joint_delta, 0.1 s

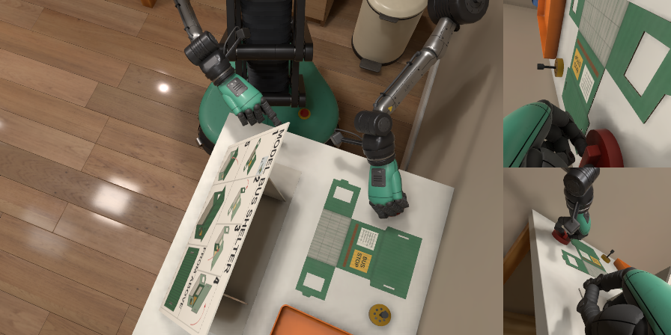R joints -18 9 -20 131 27 -48 -30, 364 -4 45, 31 30 -90, 65 63 43, 0, tips 33 78 94, 28 106 124, 6 40 64, -10 38 59, -22 38 55. L joints 35 47 -49 100 2 -66 21, 562 311 18, 19 61 -77, -96 30 0, 2, tips 18 -33 106, 19 -57 108, 6 -43 73, -10 -40 65, -22 -39 59. Torso joints 258. Base. Camera 820 31 1049, -31 -5 -95, -3 100 -5

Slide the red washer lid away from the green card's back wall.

Rt500500500i500505498m500501500r500500500l500500500 L500504502498504504498498t500495498i501506497m500500497r500500497l501499497 B500500500
